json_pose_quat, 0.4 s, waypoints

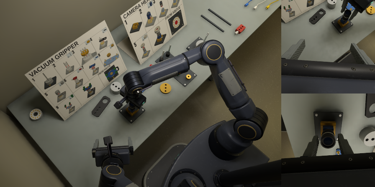R 487 55 92, 0 -1 -100, 99 11 0, 46. L 392 250 218, 51 -44 -74, -64 -76 1, 110. Base. Camera 221 344 1064, 26 -33 -91, -70 -71 6
{"right": {"position": [0.487, 0.055, 0.092], "rotation": [0.002, 0.666, 0.746, -0.002], "gripper": 0.046}, "left": {"position": [0.392, 0.250, 0.218], "rotation": [0.126, 0.877, -0.319, 0.336], "gripper": 0.110}, "base": [0.000, 0.000, 0.000]}

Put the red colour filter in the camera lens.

{"right": {"position": [0.486, 0.054, 0.104], "rotation": [0.002, 0.440, 0.898, -0.002]}, "left": {"position": [0.392, 0.251, 0.218], "rotation": [0.125, 0.877, -0.320, 0.336]}}
